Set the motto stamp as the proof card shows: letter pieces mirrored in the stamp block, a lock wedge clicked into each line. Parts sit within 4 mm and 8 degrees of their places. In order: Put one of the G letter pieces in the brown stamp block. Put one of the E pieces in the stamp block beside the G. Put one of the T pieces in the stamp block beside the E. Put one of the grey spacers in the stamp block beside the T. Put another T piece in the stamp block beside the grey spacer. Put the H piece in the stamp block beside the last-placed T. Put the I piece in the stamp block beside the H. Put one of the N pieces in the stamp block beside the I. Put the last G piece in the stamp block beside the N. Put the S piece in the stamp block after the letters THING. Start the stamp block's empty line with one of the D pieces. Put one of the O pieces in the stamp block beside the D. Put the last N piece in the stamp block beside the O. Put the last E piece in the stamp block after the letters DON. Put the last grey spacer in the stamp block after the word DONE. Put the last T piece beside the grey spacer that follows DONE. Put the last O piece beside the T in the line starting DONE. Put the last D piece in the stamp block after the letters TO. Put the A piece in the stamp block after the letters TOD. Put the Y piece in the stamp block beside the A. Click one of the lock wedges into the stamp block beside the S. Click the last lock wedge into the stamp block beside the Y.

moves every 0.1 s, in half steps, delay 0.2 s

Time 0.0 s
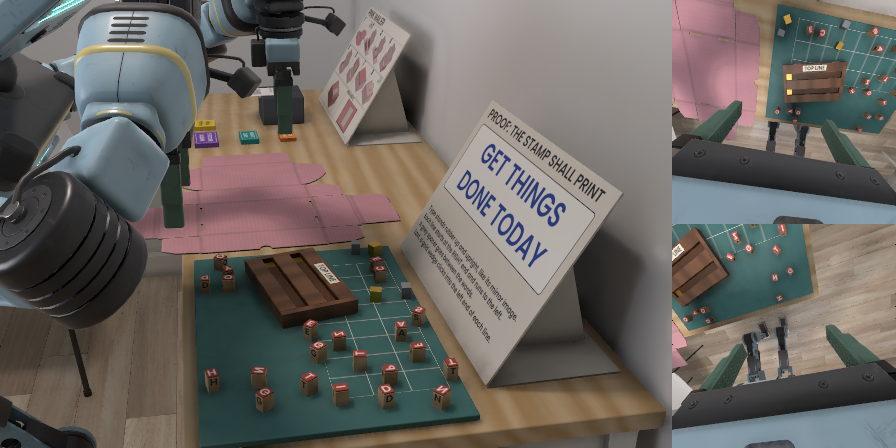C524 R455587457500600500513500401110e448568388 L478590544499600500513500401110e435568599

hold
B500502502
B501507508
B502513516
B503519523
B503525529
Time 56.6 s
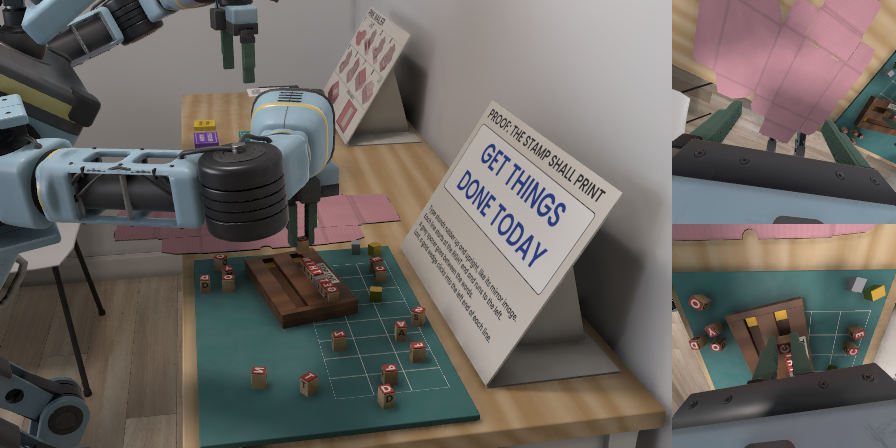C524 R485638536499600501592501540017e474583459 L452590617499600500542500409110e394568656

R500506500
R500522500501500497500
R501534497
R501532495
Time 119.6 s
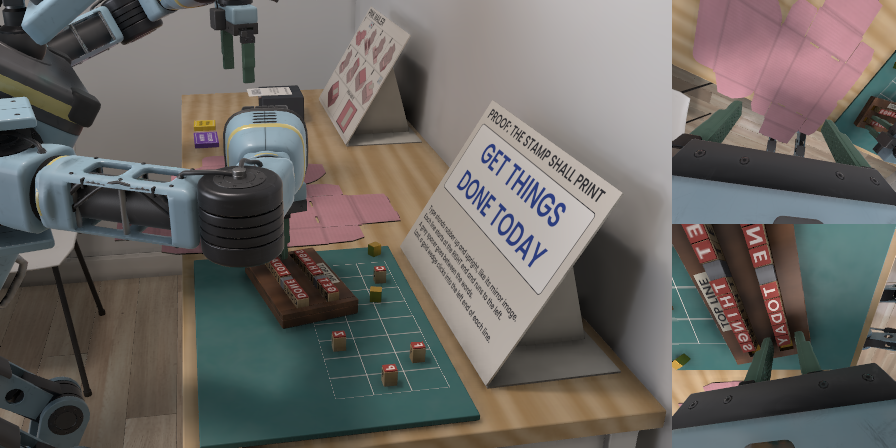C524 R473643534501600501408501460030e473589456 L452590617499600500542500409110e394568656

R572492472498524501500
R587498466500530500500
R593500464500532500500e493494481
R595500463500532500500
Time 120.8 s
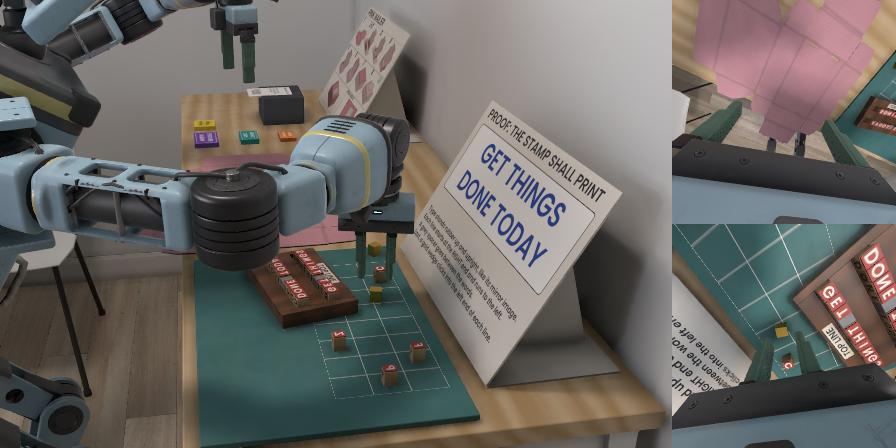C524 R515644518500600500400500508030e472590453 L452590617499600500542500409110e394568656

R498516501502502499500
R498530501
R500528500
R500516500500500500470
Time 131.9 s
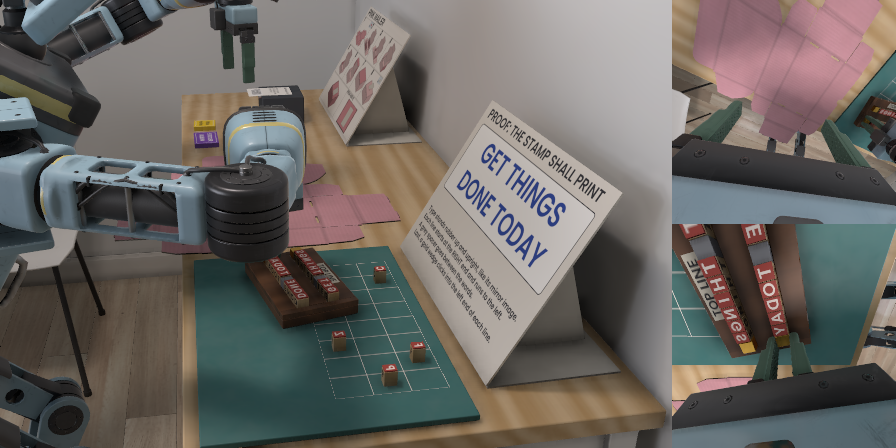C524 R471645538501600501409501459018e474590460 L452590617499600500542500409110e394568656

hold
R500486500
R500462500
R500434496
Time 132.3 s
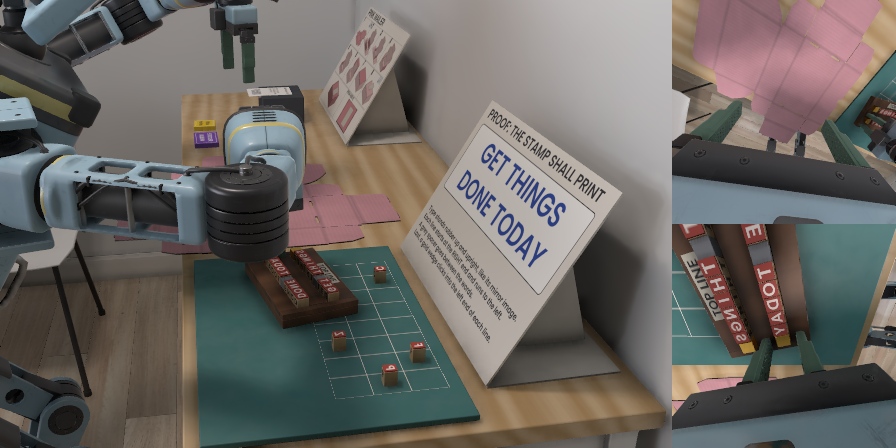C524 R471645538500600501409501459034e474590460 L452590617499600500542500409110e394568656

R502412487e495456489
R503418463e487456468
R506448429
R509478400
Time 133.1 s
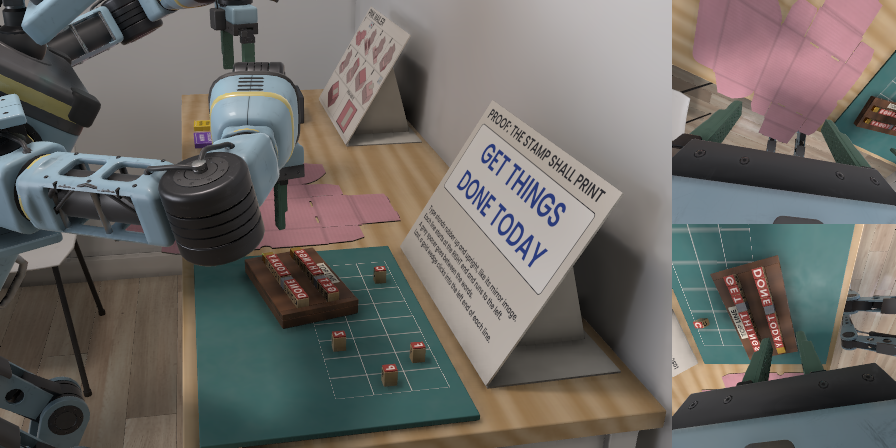C524 R473625514501600501409501459034e462584435 L452590617499600500542500409110e394568656

R512500382
R511500383
R510502386
R508500406
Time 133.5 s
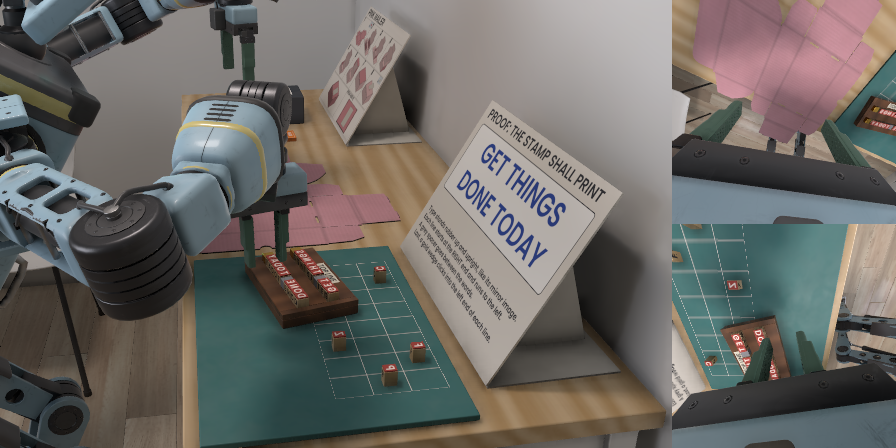C524 R476625488500600501409501459034e443587416 L452590617499600500542500409110e394568656

R507500435
R505500462
hold
hold
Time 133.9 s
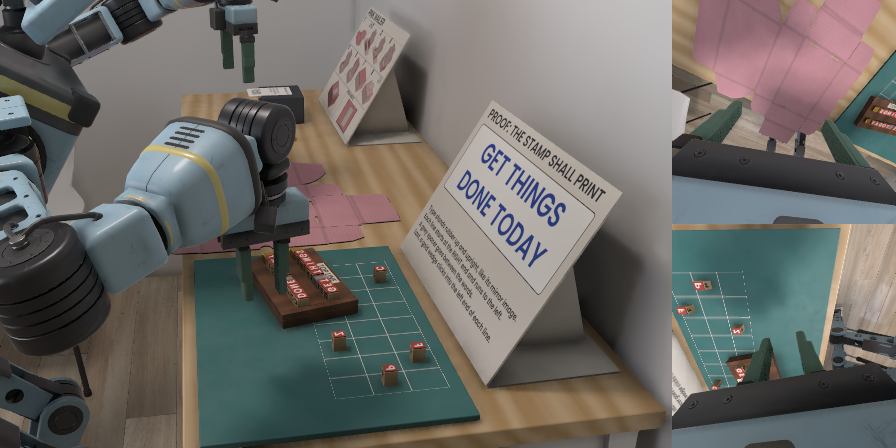C524 R477625469500600501409501459034e432588408 L452590617499600500542500409110e394568656

hold
hold
hold
hold
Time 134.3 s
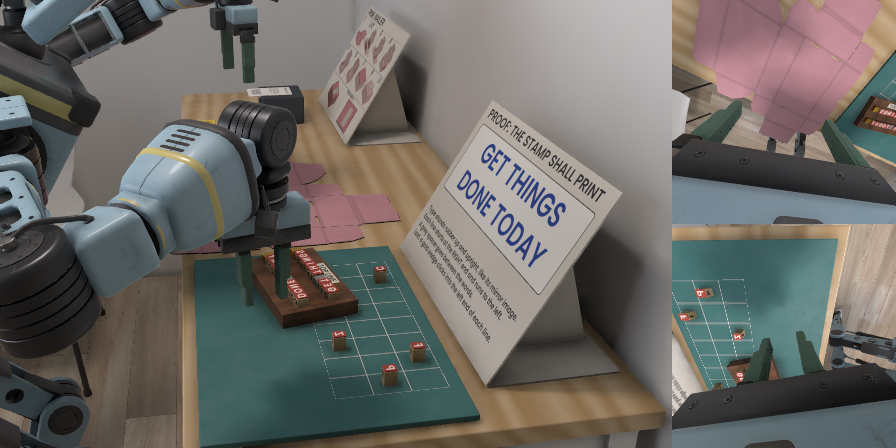C524 R477625469500600501409501459034e432588408 L452590617499600500542500409110e394568656

hold
hold
hold
hold
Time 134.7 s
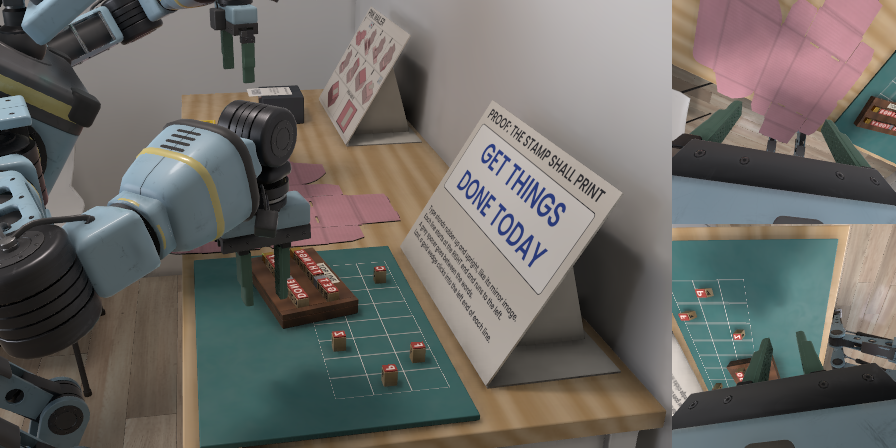C524 R477625469500600501409501459034e432588408 L452590617499600500542500409110e394568656

hold
hold
hold
hold
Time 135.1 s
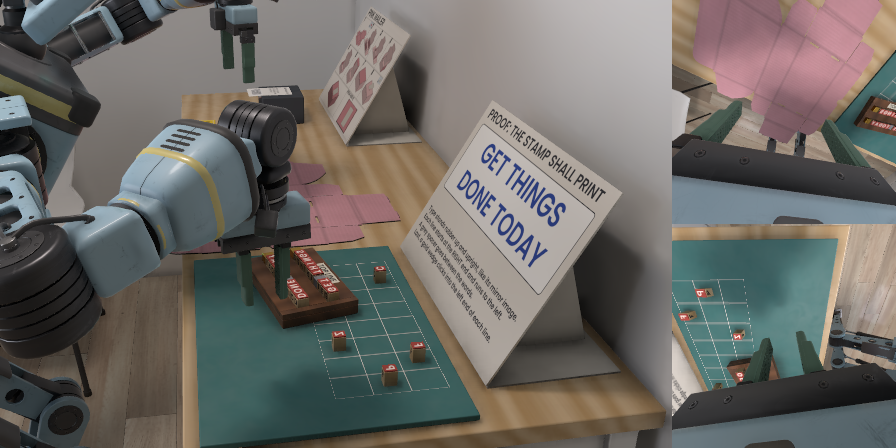C524 R477625469500600501409501459034e432588408 L452590617499600500542500409110e394568656

done
